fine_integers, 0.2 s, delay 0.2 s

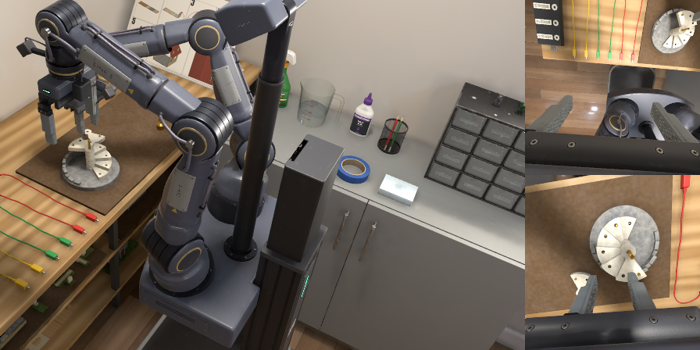R 479 -33 1005, 0 0 -100, 5 100 0, 42. L 302 219 1246, 0 0 -100, 0 -100 0, 110. Base. Camera -359 936 1983, 24 -71 -66, -89 -43 14
47857,-3264,100507,-842,-31373,-58,4184,30216,21863,124560,-31413,16,24,11000,0,0,0

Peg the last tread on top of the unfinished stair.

53214,-9158,95399,-2994,-31246,-68,4184,30275,21852,124553,-31416,11,7,11000,2,0,1
